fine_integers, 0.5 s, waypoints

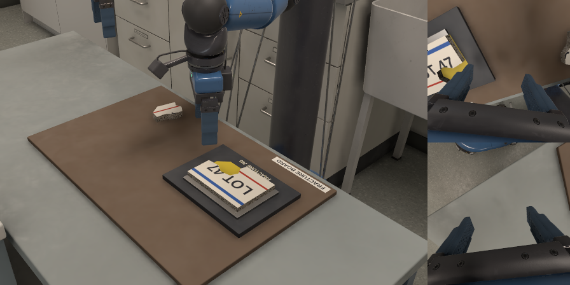R 461 12 122, 0 0 -100, 0 100 0, 94. L 369 443 67, 0 0 -100, -25 -97 0, 86. Base. Camera 681 1210 595, -33 -76 -57, -92 39 1
46099,1174,12151,-5,-31414,12,9400,36924,44314,6721,-31129,3938,82,8583,0,0,0

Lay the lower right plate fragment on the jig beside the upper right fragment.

46103,1216,12148,-5,-31416,4,9400,40511,29289,6184,-28572,13081,-3,8582,-3,3,1
